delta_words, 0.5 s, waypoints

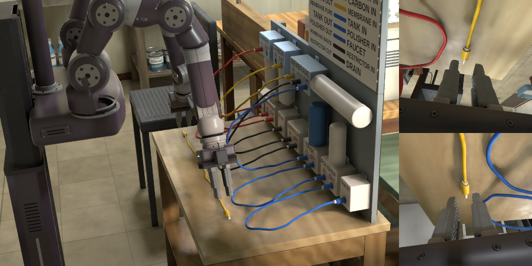R 11 842 1505, 13 91 -39, 94 1 35, 22. L -105 842 2005, -8 91 40, -98 1 -22, 22. Base. Camera 903, -3 40 91, 100 6 0

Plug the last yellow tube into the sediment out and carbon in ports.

R right 5 down 45 near 8 cw 8 tipright 1 L right 1 down 45 away 6 tipleft 1 B500500500
